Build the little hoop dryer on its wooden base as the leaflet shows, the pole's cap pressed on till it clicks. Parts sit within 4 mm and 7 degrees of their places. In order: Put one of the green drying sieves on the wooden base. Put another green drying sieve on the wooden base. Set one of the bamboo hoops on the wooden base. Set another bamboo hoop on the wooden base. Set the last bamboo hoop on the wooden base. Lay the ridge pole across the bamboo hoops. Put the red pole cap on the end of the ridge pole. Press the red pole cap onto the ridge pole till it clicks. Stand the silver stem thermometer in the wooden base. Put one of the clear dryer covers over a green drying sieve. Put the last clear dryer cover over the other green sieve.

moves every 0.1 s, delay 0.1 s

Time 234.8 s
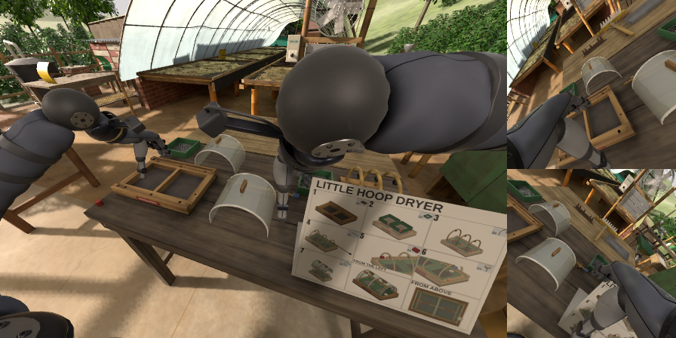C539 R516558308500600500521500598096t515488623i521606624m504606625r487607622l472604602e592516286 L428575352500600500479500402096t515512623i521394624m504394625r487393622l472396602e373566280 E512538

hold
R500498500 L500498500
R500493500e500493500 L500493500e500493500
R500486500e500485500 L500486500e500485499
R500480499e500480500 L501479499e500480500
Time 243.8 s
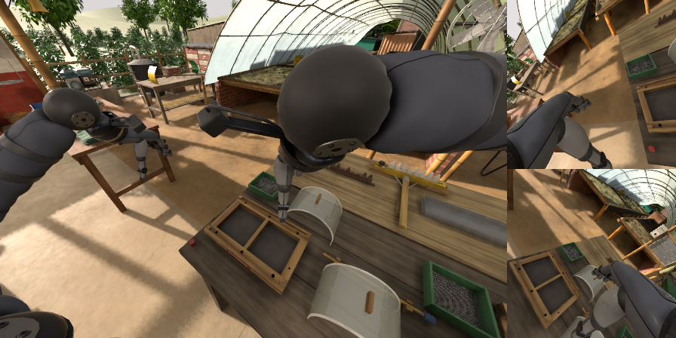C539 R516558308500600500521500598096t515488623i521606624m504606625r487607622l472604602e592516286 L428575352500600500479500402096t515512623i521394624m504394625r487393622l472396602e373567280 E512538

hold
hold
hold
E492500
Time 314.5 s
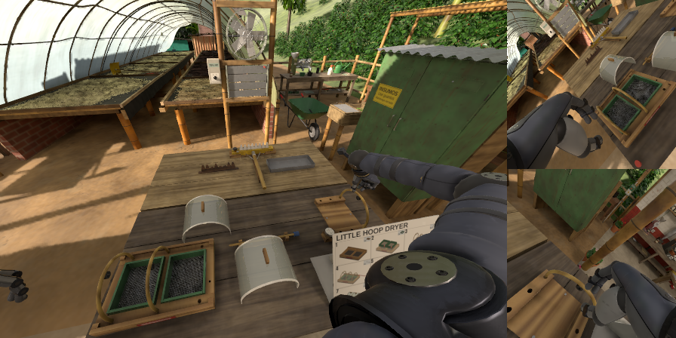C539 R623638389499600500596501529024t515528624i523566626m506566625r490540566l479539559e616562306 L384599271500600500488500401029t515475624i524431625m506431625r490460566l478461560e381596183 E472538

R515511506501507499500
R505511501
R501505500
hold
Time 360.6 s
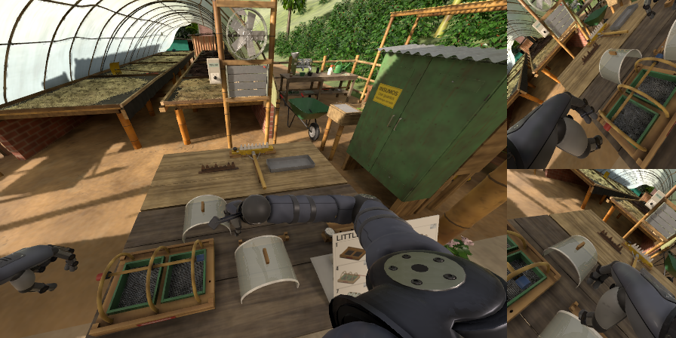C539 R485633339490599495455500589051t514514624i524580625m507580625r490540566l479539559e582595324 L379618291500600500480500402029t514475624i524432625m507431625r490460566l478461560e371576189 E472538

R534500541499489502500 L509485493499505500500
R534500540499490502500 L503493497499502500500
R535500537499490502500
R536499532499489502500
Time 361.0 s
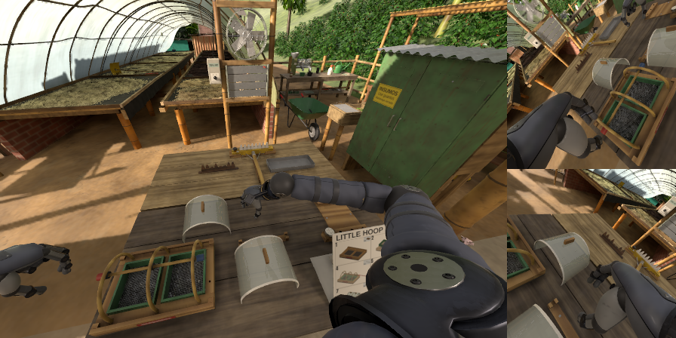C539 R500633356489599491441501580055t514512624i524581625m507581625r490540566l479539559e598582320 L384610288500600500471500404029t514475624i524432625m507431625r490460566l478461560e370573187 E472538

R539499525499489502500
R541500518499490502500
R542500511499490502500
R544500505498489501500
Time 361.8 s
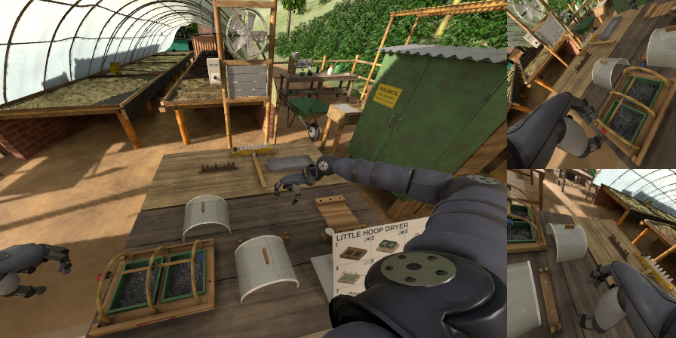C539 R537632368488598483419500558055t514512624i524582625m507581625r490540566l479539559e615564307 L384610288500600500471500404029t514475624i524432625m507431625r490460566l478461560e371573187 E472538

R550501482498489501500
R549502482498488501500
R547504485498488501500
R544510488498489501500
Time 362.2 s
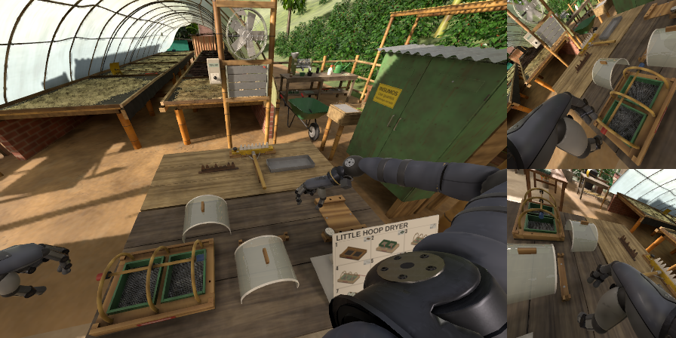C539 R559633361490597479410500544055t514512624i524582625m507581625r490540566l479539559e620552300 L384610288500600500471500404029t514475624i524432625m507431625r490460566l478461560e370573187 E472538

R539518492498489501500
R535526496498489501500
R530534500497489500500
R526541503497489500500
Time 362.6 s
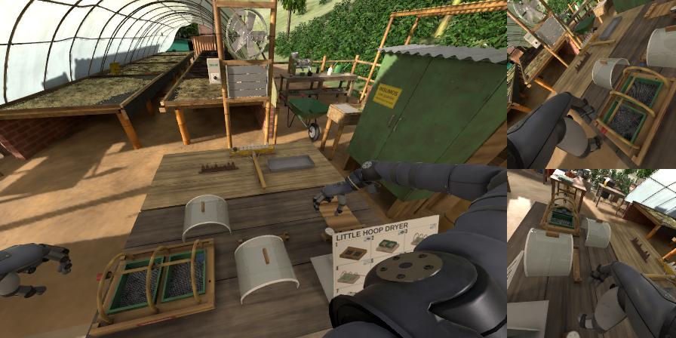C539 R577640357492596475404499528055t514512624i524582625m507581625r490540566l479539559e620553300 L384610288500600500471500404029t514475624i524432625m507431625r490460566l478461560e371573187 E472538

R523544505498489500500
R521544507498490500500e478542521
R517539506499492499500e478538518 L500500500
R509530504500496499500e483528511
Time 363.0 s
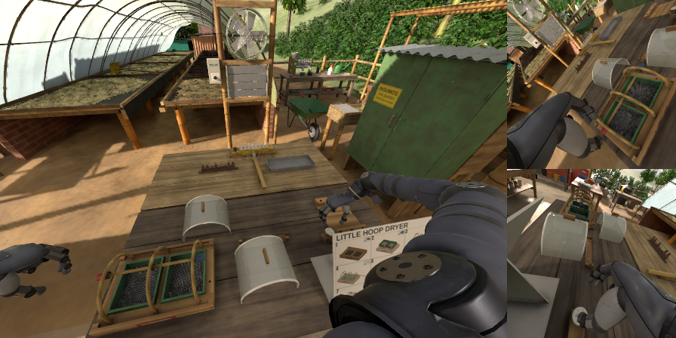C539 R588659358495595470401499513055t514512624i524582625m507581625r490540566l479539559e613571308 L384610288500600500471500404029t514475624i524432625m507431625r490460566l478461560e370573187 E472538

R503520500e490517507
R501508500500499499500
hold
hold
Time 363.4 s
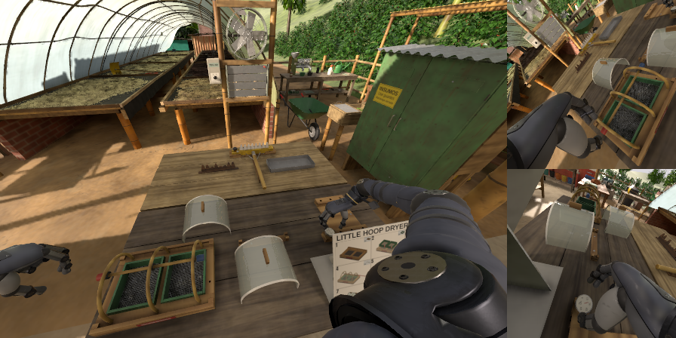C539 R590668359497595469400500509055t514512624i524582625m507581625r490540566l479539559e608579312 L384610288500600500471500404029t514475624i524432625m507431625r490460566l478461560e371573187 E472538

hold
R499507501500501500500
R498515501
R498519500
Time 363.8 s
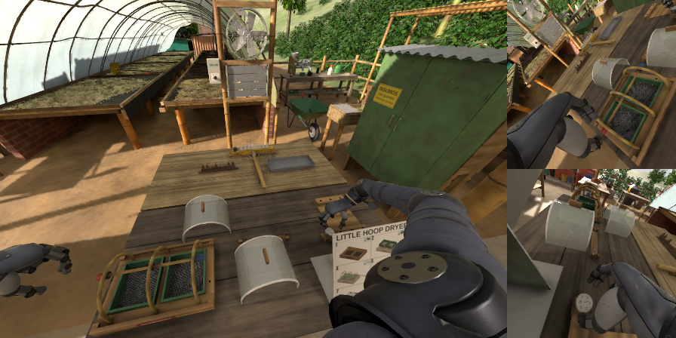C539 R590670359497595469400500509055t514512624i524582625m507581625r490540566l479539559e607580312 L384610288500600500471500404029t514475624i524432625m507431625r490460566l478461560e370573187 E472538

R499518501t501506500i499496500m500496500
R499516501i499495500m500495500
R499513500i500495500m500495500
R500507500t500504500i500495500m500495500
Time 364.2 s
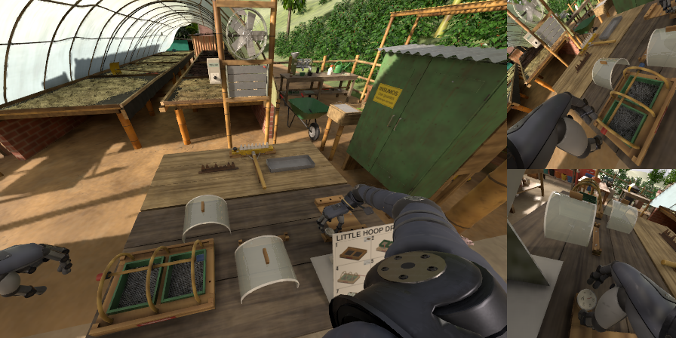C539 R589677359497595469400500509046t515516624i523578625m507577625r490540566l479539559e602587314 L384610288500600500471500404029t514475624i524432625m507431625r490460566l478461560e370573187 E472538

Ri500495500m500495500
Rt500503500i500495500m500496500
R500500500t500503500i500495500m500496500
Rt500503500i500495500m500496500
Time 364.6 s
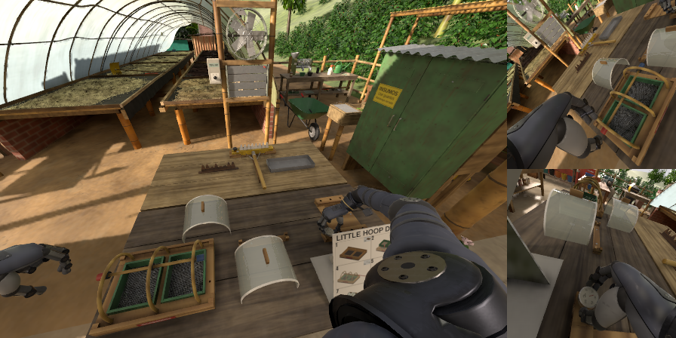C539 R589678359497595469400500509037t515520624i524572625m507571625r490540566l479539559e600589314 L384610288500600500471500404029t514475624i524432625m507431625r490460566l478461560e370573187 E472538

Rt500498500i500501500m500495500
Rt500504500i500498500m500499500
Rt501514498i499495499m500496499r500500497l500500498
Rt501521496i499491498m499494497
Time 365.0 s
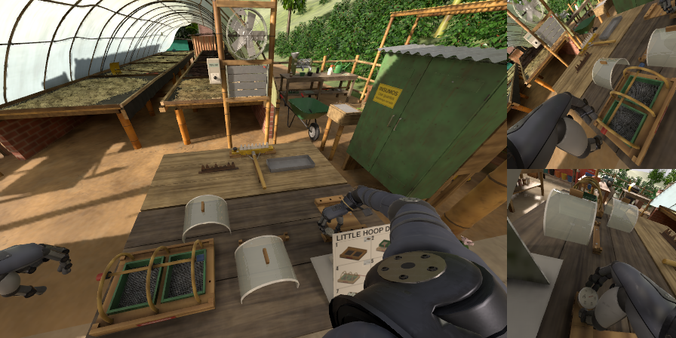C539 R589679359497595469400500509035t515519624i524570626m507569625r490540566l479539559e600589314 L384610288500600500471500404029t514475624i524432625m507431625r490460566l478461560e371573187 E472538

Rt501515497i499493498m499494497r500500497l501500497
R500498500t501516497i499491498m500492498r500500497
R500489500m500492498r500500497l501501498
R500479500t501517496i499491498r500500497l500500498
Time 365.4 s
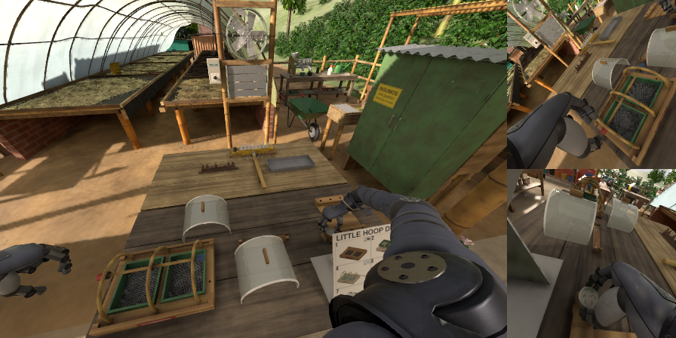C539 R589678359497595469400500509033t515521624i524569625m506569625r490540562l479539556e601588314 L384610288500600500471500404029t514475624i524432625m507431625r490460566l478461560e370573187 E472538

R498473499i499491498m500492497r500500497l500500498
R495470497500501500500t501518496l500500498
R489469495500504500500i499490498m500491497r500501497l500501498
R481469493500507501500t501519496l500501498
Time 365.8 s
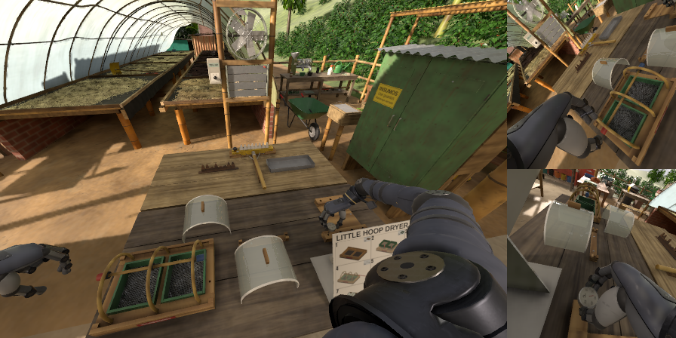C539 R588666359497595469401501511033t515521624i524569625m506569625r491540559l479540553e608579311 L384610288500600500471500404029t514475624i524432625m507431625r490460566l478461560e370573187 E472538

R471469488500510501500
R464468485500512500500t501520495r499501499l500501499
R461469486500513500500t502521495i498489497m499490497
R459472489500513501500t502522494r499502499l500501499
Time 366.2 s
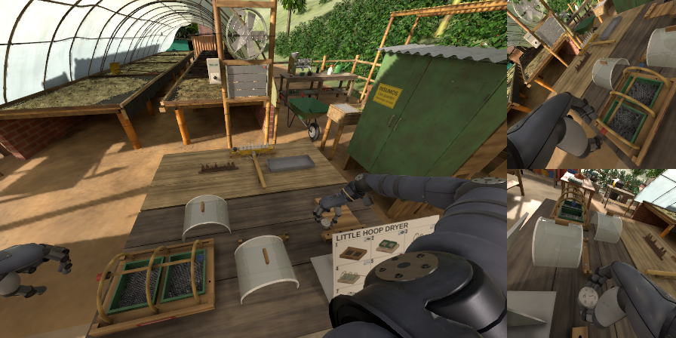C539 R575652354493595470403501526033t515521624i524569626m506569625r490541557l478541552e617563304 L384610288500600499471499404029t514475624i524432625m507431625r490460566l478461560e370573187 E472538

R458477494500513501500
R457482499500513501500
R455487505500513501500
R454491511500514500500
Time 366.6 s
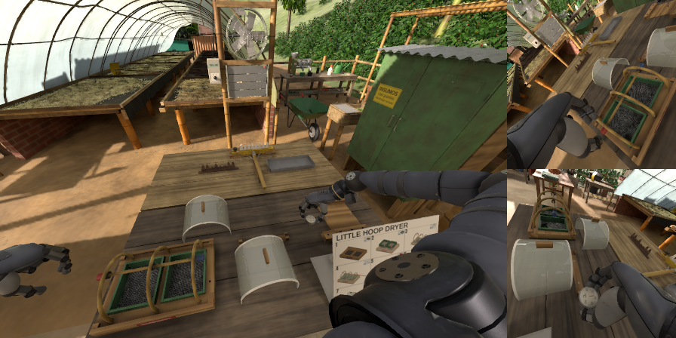C539 R556643352487595473410500544032t515522624i523569625m506569625r490543556l478542551e620555301 L384610288500600500471500404029t514475624i524432625m507431625r490460566l478461560e371573188 E472538

R453495516500514500500
R452498518500513501500
R453500516499513501500
R455500512500514500500e485519517
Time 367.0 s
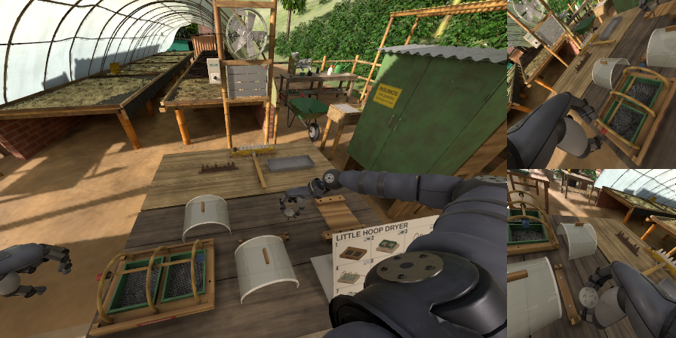C539 R535641359481595476421500561032t515522624i523569625m506569625r490543556l478542551e617563305 L384610288500600500471500404029t514475624i524432625m507431625r490460566l478461560e370573187 E472538

R458500504500514500500e486514515
R460499498500513500500
R464501489500513500500
R466500483501514500500
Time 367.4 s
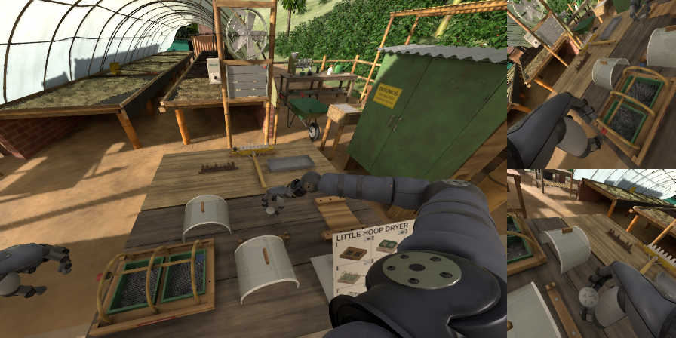C539 R517641360477595479434501575032t515522624i523569625m505569625r490543556l478542551e610571312 L384610288500600499471499404029t514475624i524432625m507431625r490460566l478461560e371573187 E472538

R469500475500514500500
R472499468500514500500
R475500461500514500500
R476500456500513500500
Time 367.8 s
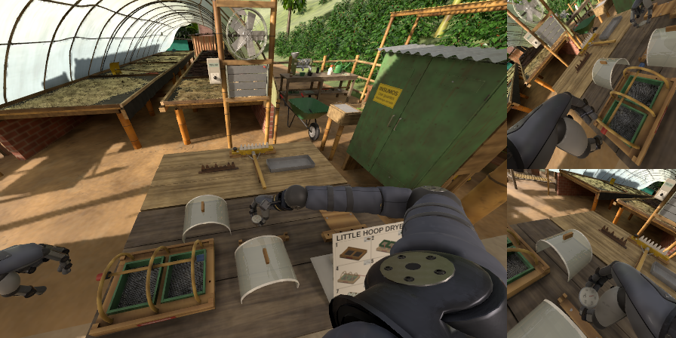C539 R503641348473595485451501587032t515522624i523569625m505569625r490543556l478542551e606578314 L384610288500600499471499404029t514475624i524432625m507431625r490460566l478461560e371573187 E472538

R477501454500513500500
R477502455501513500500t501521494
R475506458500513500500
R472510462500514500500
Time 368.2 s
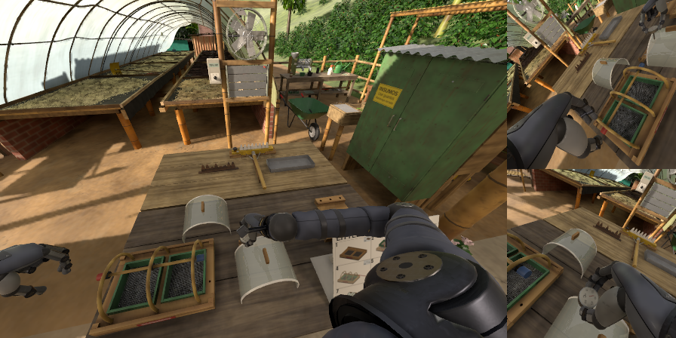C539 R493642329470595491469500595032t515522624i523569625m505569625r490543556l478542551e598593314 L384610288500600500471500404029t514475624i524432625m507431625r490460566l478461560e370573187 E472538

R469516467500514500500e452548492
R467521472500513499500
R465526478500512499500
R463530481500513500500
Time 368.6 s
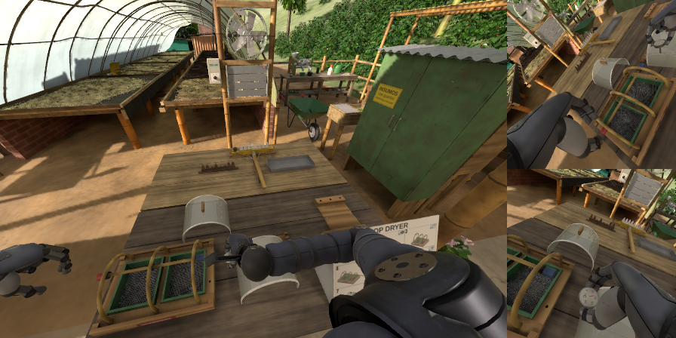C539 R479650316469595497489500599032t515522624i523569625m505569625r490543556l478542551e578614310 L384610288500600500471499404029t514475624i524432625m507431625r490460566l478461560e371573187 E472538

R463530484500512500500e452528479
R466528486500511500500e456520481
R474522493500507500500
R482515499
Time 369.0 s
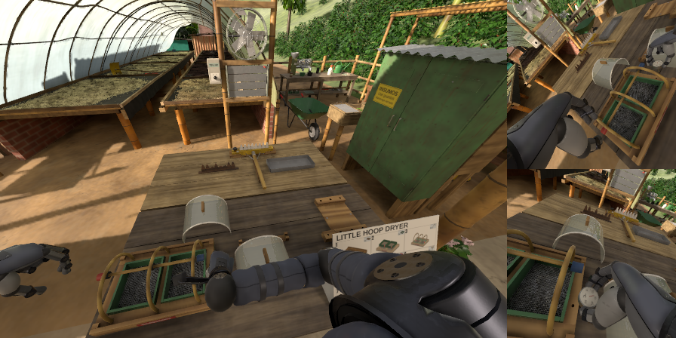C539 R464662309469595502507500600032t515522624i523569625m505569625r490543556l478542551e557626301 L384610288500600500471500404029t514475624i524432625m507431625r490460566l478461560e371573187 E472538

R491507502
R498502501500500500500
hold
hold
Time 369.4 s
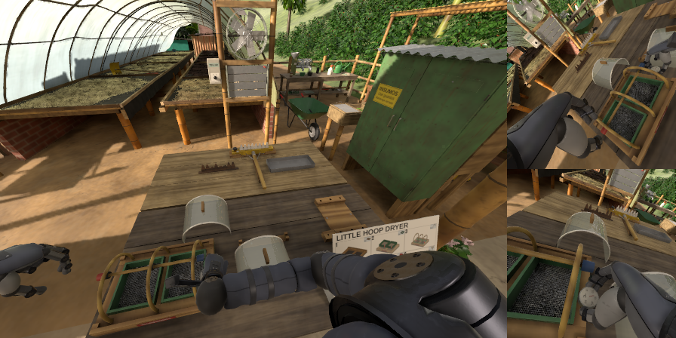C539 R460665310469595502508500600032t515522624i523569625m505569625r490543556l478542551e552628299 L384610288500600500471500404029t514475624i524432625m507431625r490460566l478461560e370573187 E472538

hold
R500504500502500499500
R500508500503500498500
R500508500
R500506500
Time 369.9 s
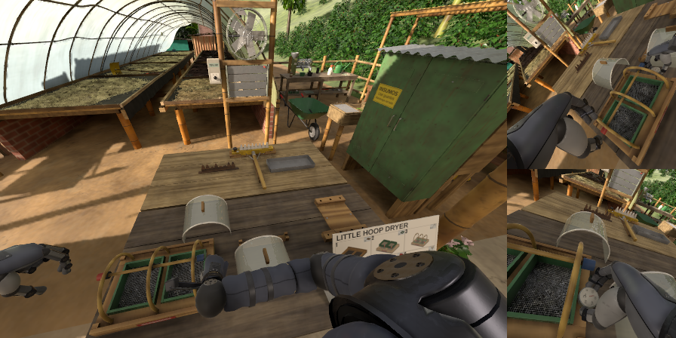C539 R460667310471596505508498600032t515522624i523569625m505569625r490543556l478542551e551628298 L384610288500600500471500404029t514475624i524432625m507431625r490460566l478461560e371573187 E472538

R500505499
R500504499
hold
R500501500
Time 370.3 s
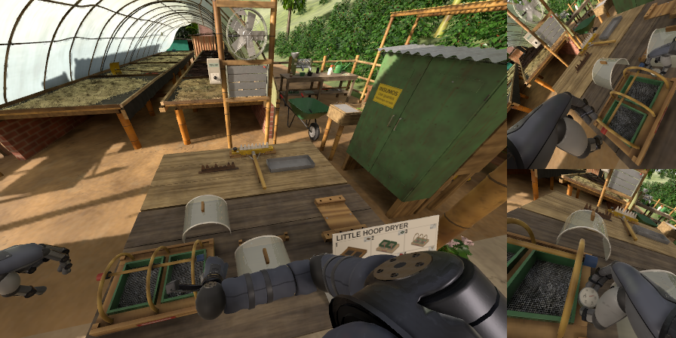C539 R460669310471596505508497600032t515522624i523569625m505569625r490543556l478542551e551629298 L384610288500600500471500404029t514475624i524432625m507431625r490460566l478461560e371573187 E472538

hold
hold
R500506500
R501512500
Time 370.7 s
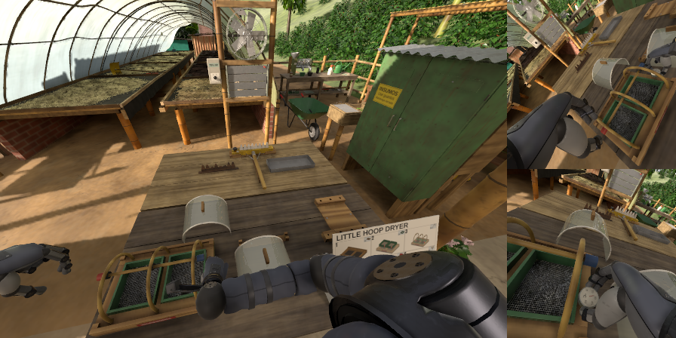C539 R460670310471596505508497600032t515522624i523569625m505569625r490543556l478542551e551629298 L384610288500600500471500404029t514475624i524432625m507431625r490460566l478461560e371573187 E472538

R501513499
R500511499e499500500
R500507500
R500502500500500500500t500521495m501489496
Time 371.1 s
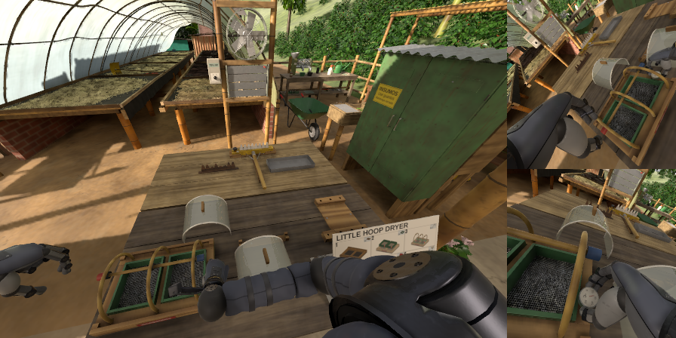C539 R460675310471596505508497600032t515522624i523569625m506569625r490543556l478542551e552629297 L384610288500600500471500404029t514475624i524432625m507431625r490460566l478461560e371573187 E472538

hold
hold
Rt501511498i499494499m500495498
R500500500t501500500i500501500m499500500
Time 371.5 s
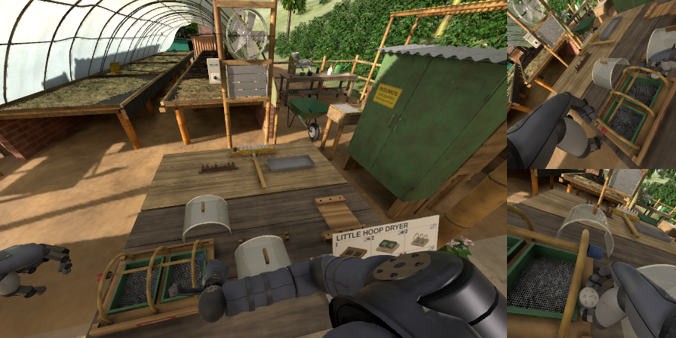C539 R460675310471596505508497600033t513521624i524569625m507569625r490543556l478542551e552629297 L384610288500600500471500404029t514475624i524432625m507431625r490460566l478461560e371573187 E472538

Rt501499500i500502500m499501500
Rt501498500i500503500m499503500
Rt500497500i500504500m500504500
Rt500493500i500508500m500509500r500499502l500499501
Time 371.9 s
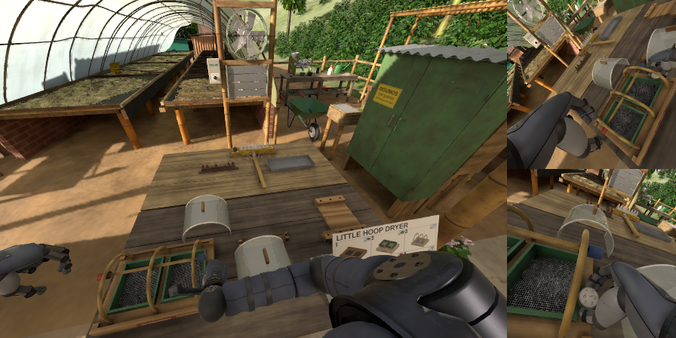C539 R460675310471596505508497600037t514519624i524571625m506571625r490543556l478542551e552629297 L384610288500600500471500404029t514475624i524432625m507431625r490460566l478461560e371573187 E472538

Rt501496500m500507500r501497503l501497503
Rt501498500r500498506l500499504
Rr500499504l500499503
Rl500501504
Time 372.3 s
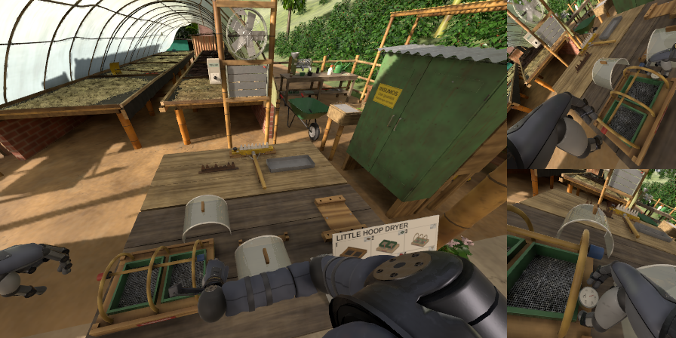C539 R460675310471596505508497600050t515514624i524579625m506579625r490540559l478540554e552629297 L384610288500600500471500404029t514475624i524432625m507431625r490460566l478461560e371573187 E472538

R501498500r500500502l501499504 L502500500
R504490499r500500502l501499504 L511502503500503500500
R508482500500498500500t500501500i500499500m500499500r500500504 L523505506500506500500e499506509
R516477503501494499500t500506500i500497500m500497500r500500502l500500501 L536508510500508500500
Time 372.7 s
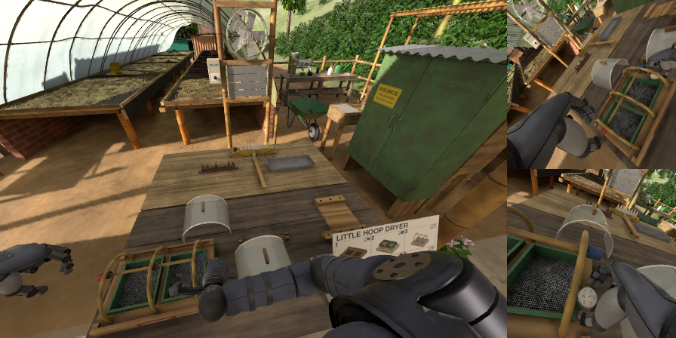C539 R461674310471596505508497600050t515514624i524579625m506579625r490540563l479539558e552629297 L386611288500600500470500405029t514475624i524432625m507431625r490460566l478461560e371574188 E472538

R524475507501490497500t500503500r500500502 L546510513500510500500
R531474510500486496500t500506499i500497499m500497499r500501500e536478524 L551512514500512500500
R534474512500483496500t500502500i500497500m500497500r500500501e542471527 L551512514500512500500m500501500
R535474512500482496500t500505500i500497500m500497500r500500499e545468524 L551512513500512500500
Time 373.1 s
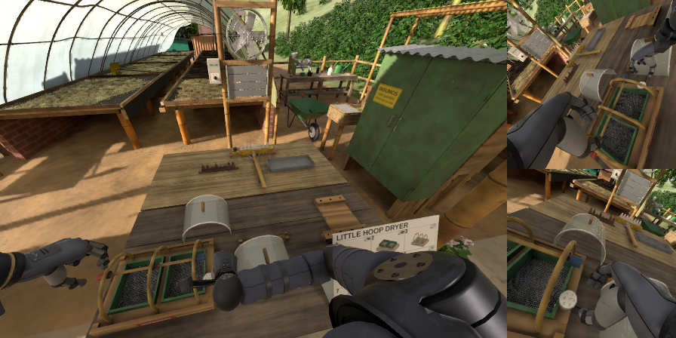C539 R470663312474597502494496600043t515519624i524576625m506576625r490540566l478539560e563623304 L404615293500600500456500410029t514475624i524432625m507431625r490460566l478461560e371581198 E472538

R534473511501482497500t500501500r500500501e545464521 L551512513500512500500
R533472512501482497500t500503500i500498500m500498500r500500501 L552511513500512500500
R532473514501483496500t501508499i500495500m500495499r500500498l501500498 L552511513501512499500t501499500m500501500
R530473517501483496500t500501500i500499500m500499500r500500499l501500500 L551512513501512499500i500501500
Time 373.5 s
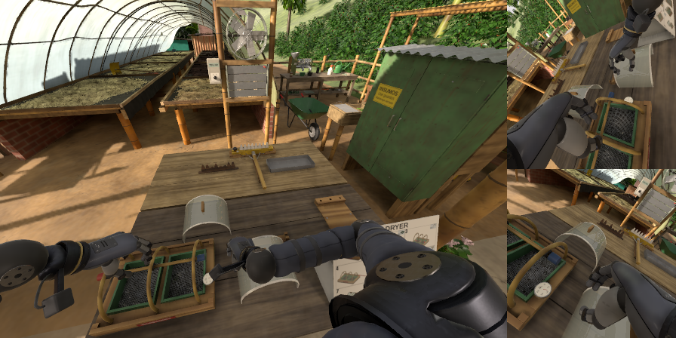C539 R486651317479598497467496594036t515522624i524573625m506573625r490540566l478539559e583607314 L426620299500600499440499420029t514475624i524432625m507432625r490460566l478461560e375591213 E472538

R528473519501482496500t500507499i500496499m500496499r500500498l500500499 L551512514500512500500
R525473521501482497500t499499500i500499500m501500500r500500501l500500501 L551512514500512500500
R523473523501483497500t500505499i500496499m500497499r500500499l500500499 L551512513500512500500t500499500
R521473526502483497500t500499501i500501501m500500501r500500501l500500501 L551512513500512500500
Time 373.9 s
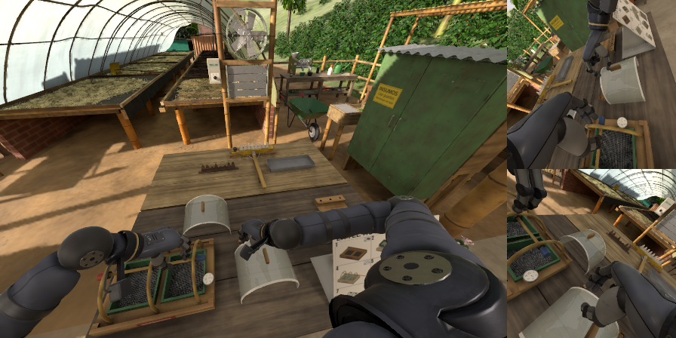C539 R498639325487599494443497582026t515528623i524569625m506569624r490540565l479539559e600586316 L449625305500600500426500432027t515474624i524432625m507433625r490460566l478461560e383599230 E472538

R519473528502482497500t500504500i500499500m500498500r500500499l500500499 L551511513500512500500
R517473530502482497500t500496501i500501501m500500501r500500501l500500501 L551511513501512500500
R515473532503483497500r500500501 L551512513501512499500
R514473533503483497500 L551512513500512499500
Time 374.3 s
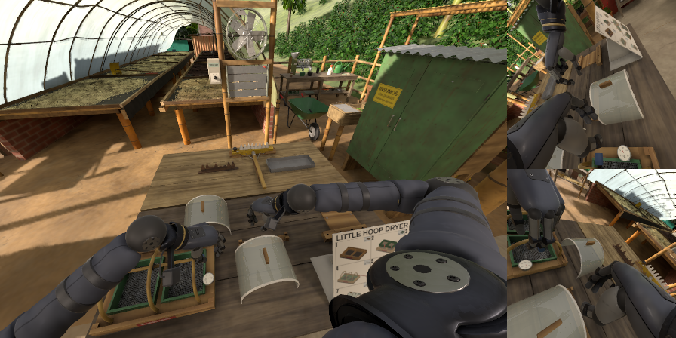C539 R507628337493600495423498564024t515529624i524568625m506568625r490540565l478539558e609570314 L472631311499600500415499447026t515474624i524432625m507433625r490460566l478461560e396604247 E472538

R513474533503482497500 L551511513500512500500
R512475532503483498500 L551511514501512500500
R511477529502484498500 L550512513501512500500
R509481522502487498500 L548512512500512499500i500501500e538496525
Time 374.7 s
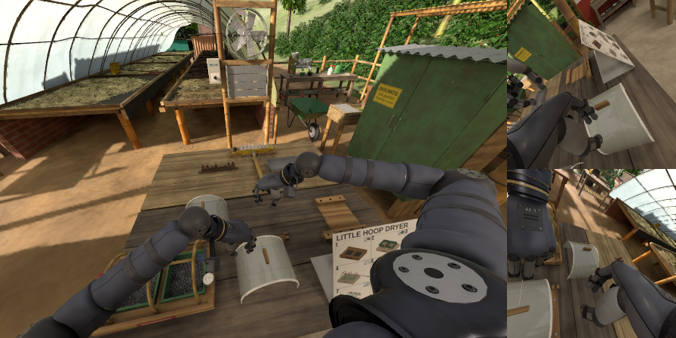C539 R513616352498600498409498542029t515525624i524569626m506569625r490540566l478539559e610564313 L494636317499600500407499464026t515474624i524432625m507433625r490460566l478461560e412606261 E472538

R506487515501491499500 L544511511500510499500e531487525
R503493507501495499500 L528513507501506500500e516485518
L511516503501503500500e504490509
R498500499500500500500 L501511500e499496502
